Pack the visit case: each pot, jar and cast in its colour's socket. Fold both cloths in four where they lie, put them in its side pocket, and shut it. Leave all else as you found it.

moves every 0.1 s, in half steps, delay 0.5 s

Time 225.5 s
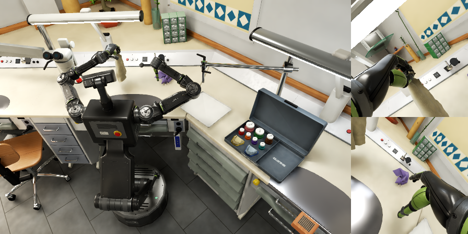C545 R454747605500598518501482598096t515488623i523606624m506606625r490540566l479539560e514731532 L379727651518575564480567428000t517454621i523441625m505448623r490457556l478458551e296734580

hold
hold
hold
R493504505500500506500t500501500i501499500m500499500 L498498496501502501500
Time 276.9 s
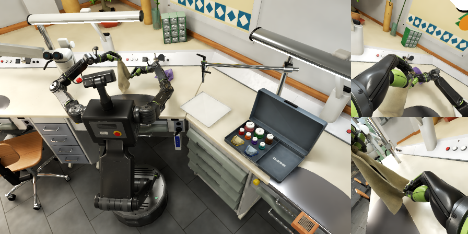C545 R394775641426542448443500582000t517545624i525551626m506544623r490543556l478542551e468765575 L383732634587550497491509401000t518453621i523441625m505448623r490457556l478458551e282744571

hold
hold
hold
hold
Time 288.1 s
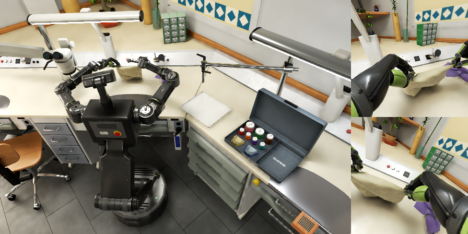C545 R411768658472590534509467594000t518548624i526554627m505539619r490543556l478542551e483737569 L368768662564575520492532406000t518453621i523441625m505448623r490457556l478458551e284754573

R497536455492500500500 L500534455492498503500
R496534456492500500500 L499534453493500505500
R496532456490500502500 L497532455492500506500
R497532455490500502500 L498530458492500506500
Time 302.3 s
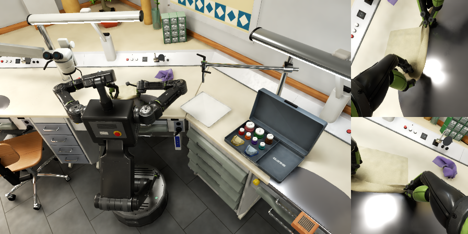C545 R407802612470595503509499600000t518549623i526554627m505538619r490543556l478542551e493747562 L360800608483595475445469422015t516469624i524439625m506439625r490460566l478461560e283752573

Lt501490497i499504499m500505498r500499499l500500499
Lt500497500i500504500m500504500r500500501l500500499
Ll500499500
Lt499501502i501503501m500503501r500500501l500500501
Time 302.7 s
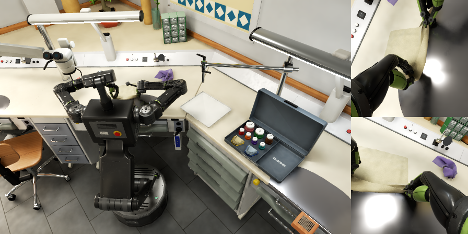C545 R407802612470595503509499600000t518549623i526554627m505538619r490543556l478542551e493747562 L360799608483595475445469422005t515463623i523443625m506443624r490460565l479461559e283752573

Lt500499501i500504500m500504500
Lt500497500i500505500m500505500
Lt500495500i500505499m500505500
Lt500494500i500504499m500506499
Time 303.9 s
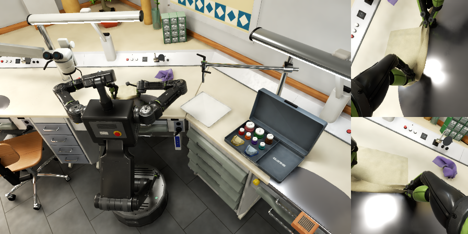C545 R407802612470595503509499600000t518549623i526554627m505538619r490543556l478542551e493747562 L360799608483595475445469422000t516460626i523454624m507448627r490460565l478461559e283752573

Lr500500497l500500498
Ll500500498
Lr500499497l500499498
hold
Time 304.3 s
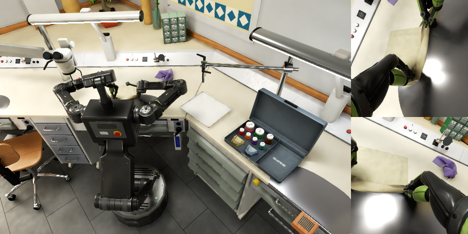C545 R407802612470595503509499600000t518549623i526554627m505538619r490543556l478542551e493747562 L360799608483595475445469422000t515460625i522455624m506449627r490460561l479460555e283752573

Ll500499499
Lr499499499l500499499
hold
Lr500498499
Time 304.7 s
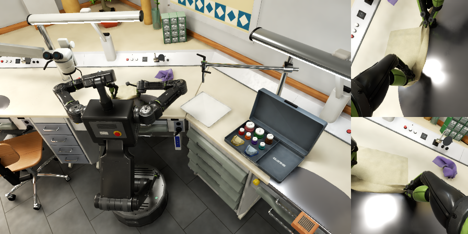C545 R407802612470595503509499600000t518549623i526554627m505538619r490543556l478542551e493747562 L360799608483595475445469422000t515460625i522455624m506449627r490460558l479460553e283752573

hold
hold
hold
hold
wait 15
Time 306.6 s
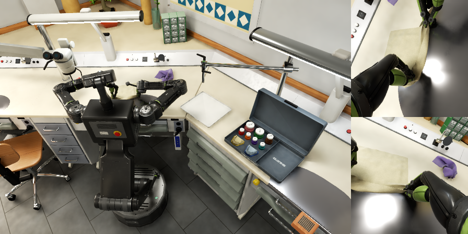C545 R407802612470595503509499600000t518549623i526554627m505538619r490543556l478542551e493747562 L360799608483595475445469422000t515460625i522455624m506449627r490457556l478458551e283752573

hold
hold
hold
hold
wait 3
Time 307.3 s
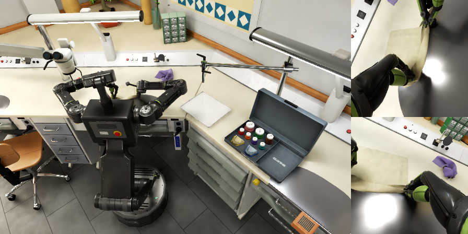C545 R407802612470595503509499600000t518549623i526554627m505538619r490543556l478542551e493747562 L360799608483595475445469422000t515460625i522455624m506449627r490457556l478458551e283752573

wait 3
R500492500499498501500 L498494496503498500500
R497484503499494501500 L495488493504494498500
R495476509500490503500 L491480492505490497500
R493470510500486503500 L490474491507488495500
R492466512500484503500 L489474488507488495500
R492466512502484504500 L488474489507488495500
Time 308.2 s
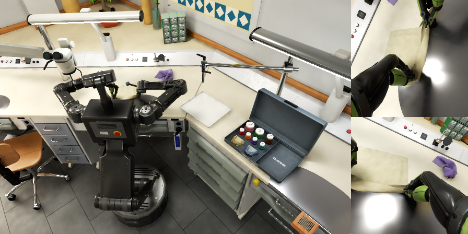C545 R407802612469595502508500600000t518549623i526554627m505538619r490543556l478542551e493747562 L360799608483595475445470422000t515460625i522455624m506449627r490457556l478458551e283752573

R492468515500486503500 L490472496508488497500
R493468520497490503500 L489472506508490497500
R490470523496492504500 L490472515505492497500
R490474526495492506500 L488472522504492498500
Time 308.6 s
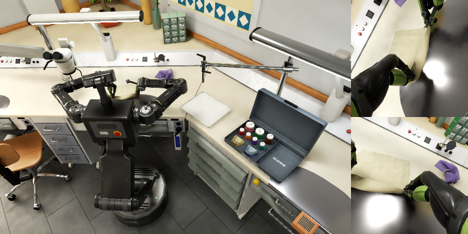C545 R406796614467595499498500600000t518549623i526554627m505538619r490543556l478542551e494745562 L358795606488597478451475416000t515460625i522455624m506449627r490457556l478458551e280750570

R492474527493494505500e491498508 L489472525504490498500e499484499
R493472529493494505500e481484512 L489472525504490498500
R492472527495494503500e481484512 L486472525504492498500
R490472526496494504500 L489472525504494498500
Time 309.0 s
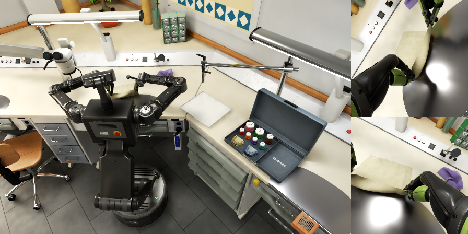C545 R404790618465594495490502599000t518549623i526554627m505538619r490543556l478542551e493742562 L355789608492598483457481412000t515460625i522455624m506449627r490457556l478458551e277749568

R494482519495496503500 L492482517504494498500
R498486511 L496486510503496500500
R502492504
hold
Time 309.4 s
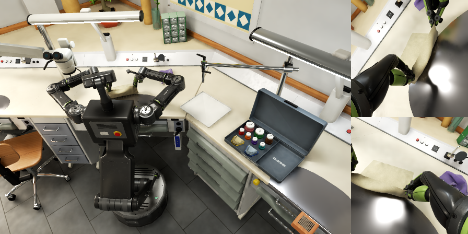C545 R402784625463592488485506599000t518549623i526554627m505538619r490543556l478542551e489740565 L353784614494599485463484408000t515460625i522455624m506449627r490457556l478458551e277745567

hold
L501498499
hold
hold
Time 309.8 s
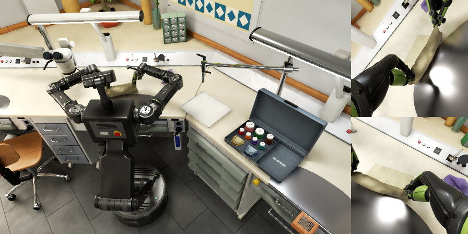C545 R401782628462591485483509598000t518549623i526554627m505538619r490543556l478542551e487739566 L351781617495599487466486407000t515460625i522455624m506449627r490457556l478458551e277745567

hold
R500498497
hold
hold
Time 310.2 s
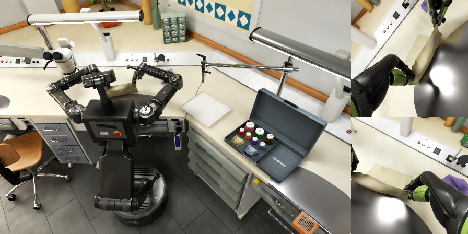C545 R401782628462591485483508598000t518549623i526554627m505538619r490543556l478542551e487739566 L352781617495599487466486407000t515460625i522455624m506449627r490457556l478458551e277745567

hold
hold
hold
hold
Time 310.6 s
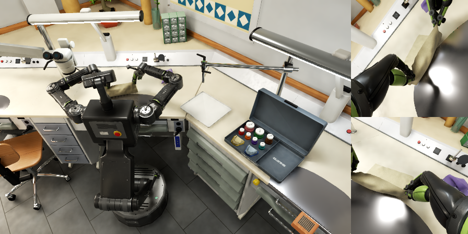C545 R400782628462591486483508598000t518549623i526554627m505538619r490543556l478542551e487739566 L352781617495599487466486407000t515460625i522455624m506449627r490457556l478458551e277745567

hold
hold
hold
hold
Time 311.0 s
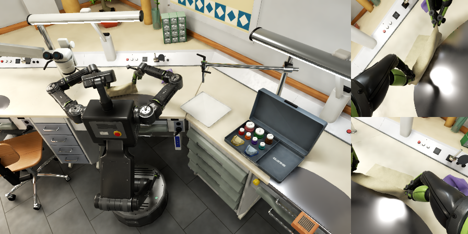C545 R400782628462591486483508598000t518549623i526554627m505538619r490543556l478542551e487739566 L352781617495599487466486407000t515460625i522455624m506449627r490457556l478458551e277745567

hold
hold
hold
hold
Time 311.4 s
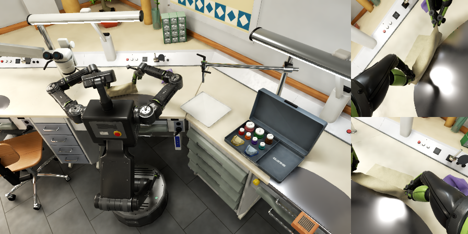C545 R400782628462591486483508598000t518549623i526554627m505538619r490543556l478542551e487739566 L352781617495599487466486407000t515460625i522455624m506449627r490457556l478458551e277745567

hold
hold
hold
hold
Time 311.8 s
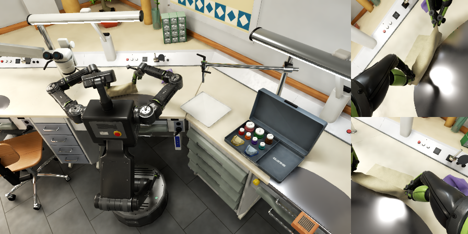C545 R400782628462591486483508598000t518549623i526554627m505538619r490543556l478542551e487739566 L352781617495599487466486407000t515460625i522455624m506449627r490457556l478458551e277745567

hold
hold
hold
hold
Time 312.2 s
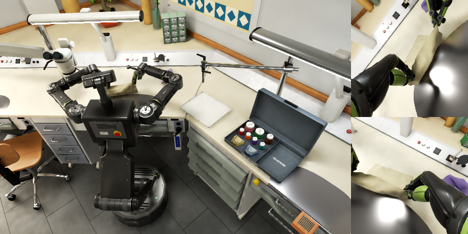C545 R400782628462591486483508598000t518549623i526554627m505538619r490543556l478542551e487739566 L352781617495599487466486407000t515460625i522455624m506449627r490457556l478458551e277745567

hold
hold
hold
hold
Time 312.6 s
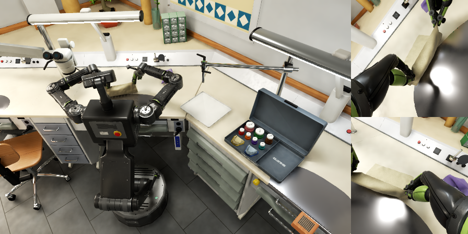C545 R400782628462591486483508598000t518549623i526554627m505538619r490543556l478542551e487739566 L352781617495599487466486407000t515460625i522455624m506449627r490457556l478458551e277745567

hold
hold
hold
hold
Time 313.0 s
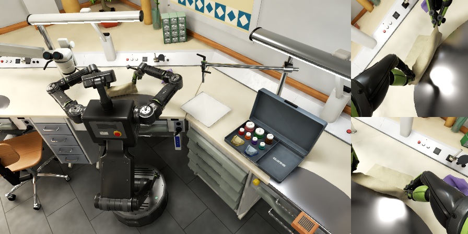C545 R400782628462591486483508598000t518549623i526554627m505538619r490543556l478542551e487739566 L352781617495599487466486407000t515460625i522455624m506449627r490457556l478458551e277745567

hold
hold
hold
hold
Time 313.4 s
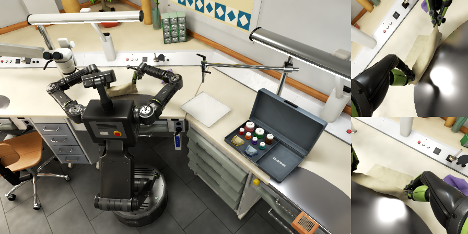C545 R400782628462591486483508598000t518549623i526554627m505538619r490543556l478542551e487739566 L352781617495599487466486407000t515460625i522455624m506449627r490457556l478458551e277745567

hold
hold
hold
hold
hold
